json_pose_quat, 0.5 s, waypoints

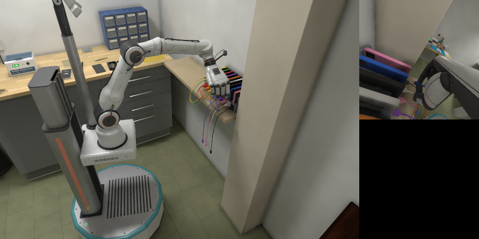R 710 30 990, 16 -5 -99, 14 -99 8, 0, tips 24 54 153, 26 76 156, 9 64 89, -15 60 80, -31 59 73. Base. Camera 271 -1059 1728, 13 78 -61, 98 -18 -1
{"arm": {"position": [0.710, 0.030, 0.990], "rotation": [0.032, 0.994, 0.074, 0.080], "gripper": 0.000, "thumb": [0.024, 0.054, 0.153], "index": [0.026, 0.076, 0.156], "middle": [0.009, 0.064, 0.089], "ring": [-0.015, 0.060, 0.080], "little": [-0.031, 0.059, 0.073]}, "base": [0.000, 0.000, 0.000]}

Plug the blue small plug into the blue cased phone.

{"arm": {"position": [0.716, 0.030, 0.986], "rotation": [0.034, 0.993, 0.075, 0.083], "thumb": [0.027, 0.072, 0.144], "index": [0.030, 0.059, 0.145], "ring": [-0.015, 0.061, 0.080], "little": [-0.030, 0.059, 0.073]}}
